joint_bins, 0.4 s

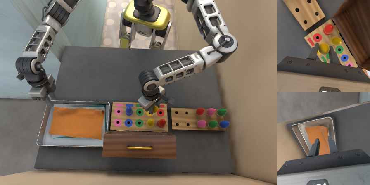R joints 69 20 -50 49 -126 80 -91, 660 -216 889, 31 10 -95, -89 -31 -32, 28. L joints 86 38 -94 88 -110 90 -67, 524 244 891, 14 28 -95, 89 -46 -1, 34. Torso joints 393. Base. Camera 730 227 1561, -35 -11 -93, -35 94 2

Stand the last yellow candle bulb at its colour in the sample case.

128 128 128 128 128 128 128 66 124 121 127 122 126 125 131 74 128 128 128 128
